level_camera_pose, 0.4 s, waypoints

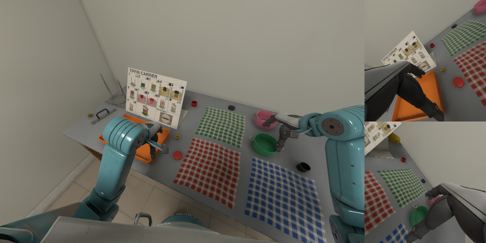R 355 391 279, 0 100 0, 9 0 100, 96, tips 15 -12 123, 21 106 124, 4 106 125. L -102 421 265, 0 100 0, -9 0 -100, 96, tips 15 12 123, 21 -106 124, 4 -106 125. Base. Head 5 48. Camera 621, 0 74 67, 100 0 0
R589598320500600500509500600096t500500500i500500500m500500500 L475605316500600500491500400096t500500500i500500500m500500500 B500500500 E500500

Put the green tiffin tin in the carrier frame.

R590598320500600500509500600096 B513415434
